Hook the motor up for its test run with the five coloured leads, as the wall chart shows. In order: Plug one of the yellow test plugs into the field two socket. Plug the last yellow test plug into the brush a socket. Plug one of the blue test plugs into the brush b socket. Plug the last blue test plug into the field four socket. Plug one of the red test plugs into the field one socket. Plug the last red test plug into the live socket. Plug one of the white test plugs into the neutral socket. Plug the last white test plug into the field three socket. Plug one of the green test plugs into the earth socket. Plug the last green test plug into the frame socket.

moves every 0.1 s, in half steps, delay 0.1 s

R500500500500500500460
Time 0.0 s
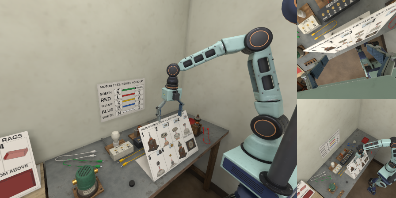C520 R533594422500600500589500545138e611491399

R505488497496504499460
R509468491492510501460
R514456484486516500460
R520452477482520499460
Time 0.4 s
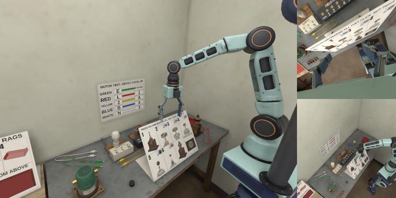C520 R535588420500600494592503538102e614490397

R522464477480520499460
R524482477480520499460
R521492479482520499460
R517496482484518500470
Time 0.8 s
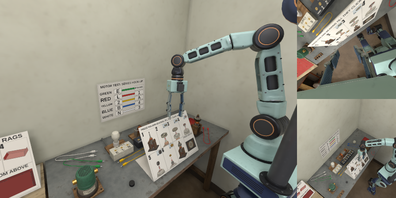C520 R539583415498598481597507524051e617488394

R510496487488512498500
R505498495494504499500
hold
hold
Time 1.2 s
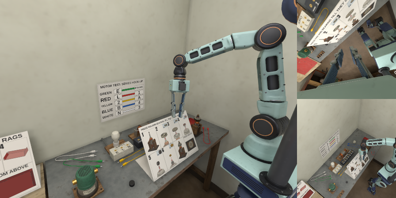C520 R541582413497597475598508517028e618488393

hold
B501503500
B504508500
B507514500
R498502502 B509519500
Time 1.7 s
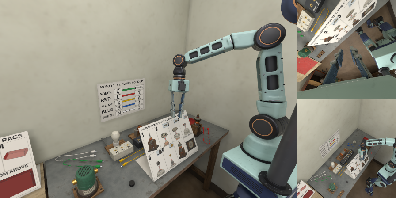C520 R538582413496597475598508517028e615488393

B510524500
B512528501
B514531501
B516533500
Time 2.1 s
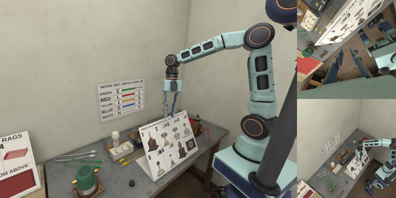C520 R526582412497597475598508517028e602488393

B516534500
B516535500
B516535501
B515534501
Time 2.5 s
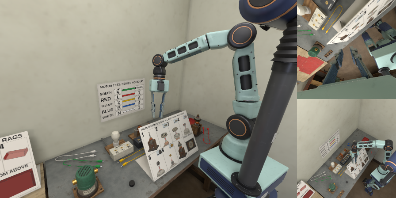C520 R511582412497597475598508517028e589488392

B514532500
B514530500
B512526500
B510522500
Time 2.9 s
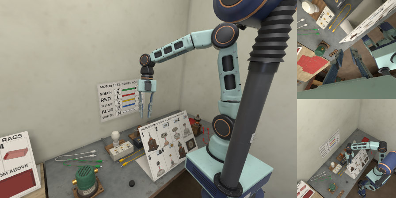C520 R493582411497597475598508517028e570488392

B508517500
B506513500
B503507500
hold
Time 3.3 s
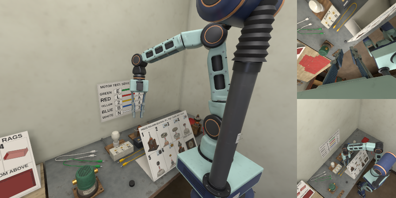C520 R486582411497597475598508517028e564488391

hold
hold
hold
R497514508494510501500
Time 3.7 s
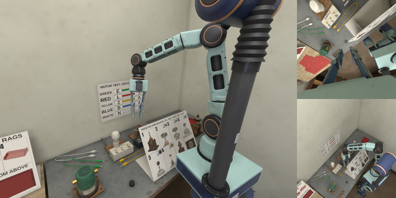C520 R486582411497597475598508517028e563488391

R494526515488518502500
R488536525484524502500
R482540530481528503500
R475540535481530503500
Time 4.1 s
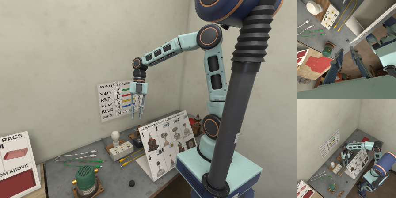C520 R484588415492594466599510502028e561491400

R468540542482530501500
R459542549480528501500
R454550552482528501500
R467568544484530502500
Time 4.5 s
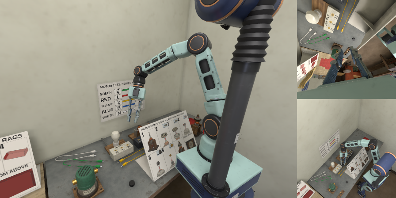C520 R476597424482588455597509479028e555499416

R484584528486530500500
R499590506488530498500
R507594491492528499500
R512596484494524499500
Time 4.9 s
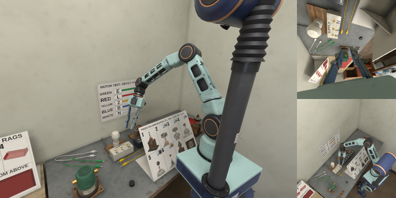C520 R472614429474583451591504459028e552506425

R515600482494522497500
R511598483496520497500e498540542
R504590484498516500500e496544542
R500570488
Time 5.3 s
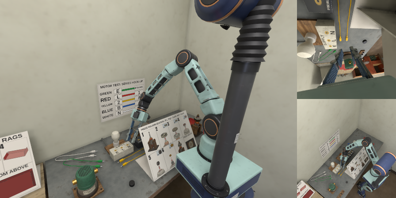C520 R475638425466581452582500443028e551516435

R498552488500504500500
R497528492
R498508498
hold
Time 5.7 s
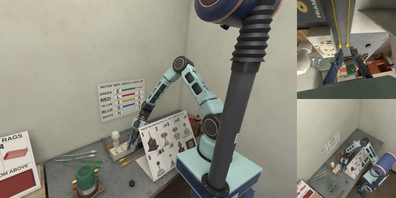C520 R475647423465580452580500440028e549521438

hold
R492512487495500503500
R484526471491500507500
R479538465491500507500
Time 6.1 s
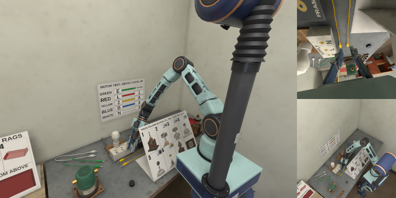C520 R473649421463579451580500440028e549525441

R479540465495502505500
R482542469
R485542478
R488534486500500500500
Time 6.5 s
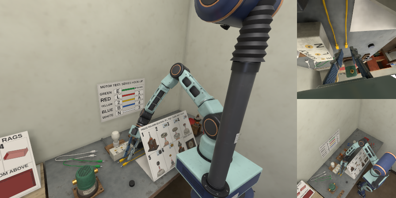C520 R469658414461576448580500440028e545533445

R493526491
R497514495
hold
hold
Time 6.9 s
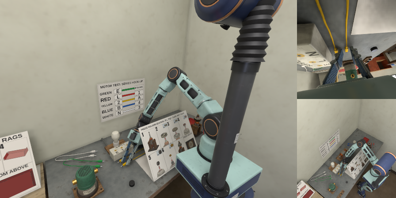C520 R468663412461576448580500440028e544537446

R500500500500500500471
hold
hold
hold
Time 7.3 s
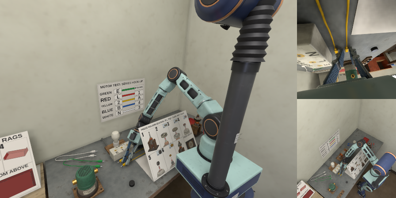C520 R468663412461576448580500440015e544537446

hold
hold
hold
hold
R500472500
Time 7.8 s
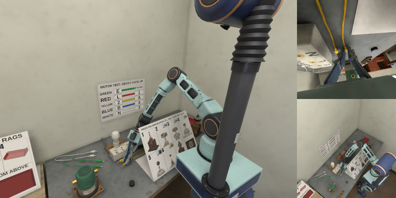C520 R468663412461576448580500440011e544537446

R501444504500500498500
R508426515507498491500
R514420528514498484500
R521432539521498479500
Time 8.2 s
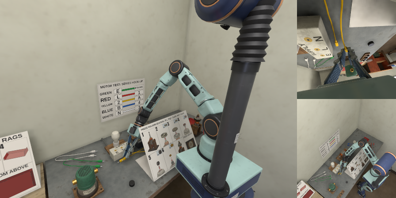C520 R469648416466581453580499440011e544520436

R526452546524498475500
R527460550526498473500
R529462551526498473500
R528466546528500474500
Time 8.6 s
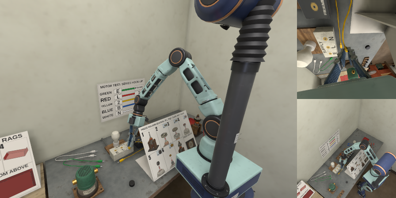C520 R475638426482593469580495441011e539508419

R526472542530500474500
R526476540530500474500
R526478540530500476500
R524480542530500476500
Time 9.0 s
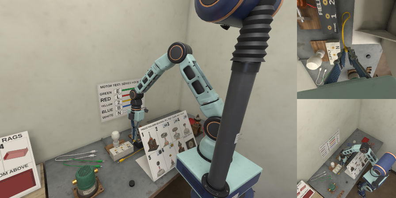C520 R481633435499599490579494439011e535503406

R524482542530500474500
R522490542530500474500
R522496544532500476500
R522502544532502476500e463514474
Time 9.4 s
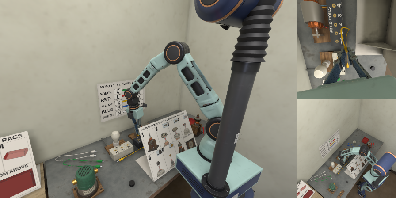C520 R486630444517598512578494438011e529504398

R520506541532502476500
R520512541531500478500
R521512539531500478500
R522506542531500478500
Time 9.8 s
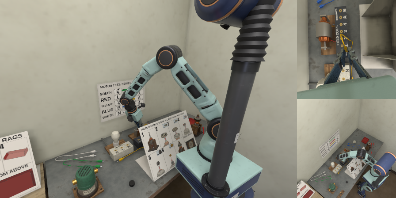C520 R490631452531590530576495436011e522507395

R522500544531500478500
R522500544531500478500
R520508541529500480500
R515530533525500483500
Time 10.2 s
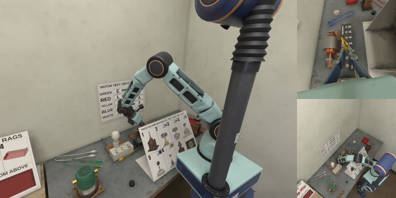C520 R496632463546573551575498434011e509518388

R509550522518498488500
R504552511
R501540504
R500522500
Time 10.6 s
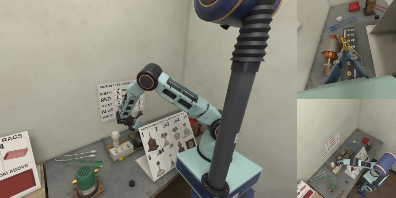C520 R497642466550565557576500435011e502528386

hold
hold
R500500500
R500502500
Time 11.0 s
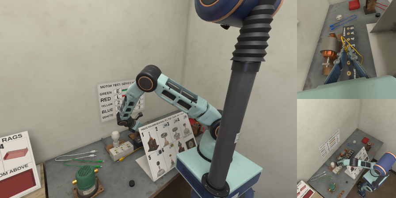C520 R497643466549566557576500435011e501529386

R500504498
R501508496
R500510498
R500510500
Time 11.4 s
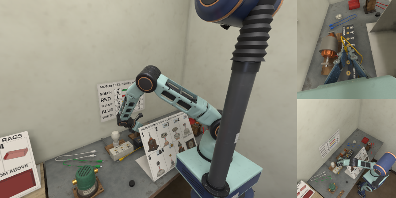C520 R497645465549566557576500435011e501530386

R500508500
R500508500
R500508500
R500508500
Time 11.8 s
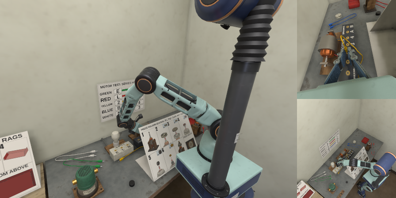C520 R497647465549566557576500435011e500531386

R500510500
R502512500
R502512500
R502512502
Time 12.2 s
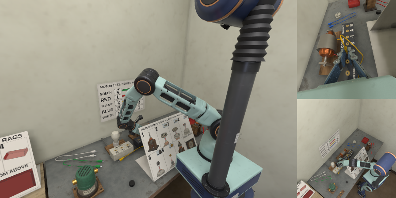C520 R497648465549566557576500435011e499532387

R502512502
R502512502
R502516502
R502518502
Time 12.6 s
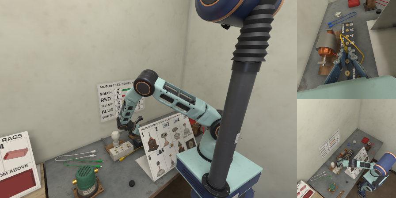C520 R497650465549565557576500435011e498534387

R502518502
R500500502500500500500
hold
hold
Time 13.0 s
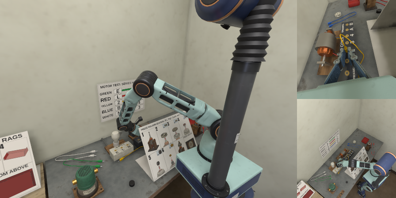C520 R497651465550565557576500435011e498535386

hold
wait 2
R502500502500500500518
hold
hold
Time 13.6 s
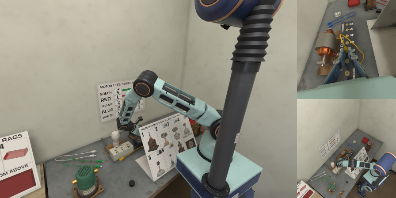C520 R497651466550565557576500435021e498534387

hold
R500500498500500500490
R490486488
R475462474
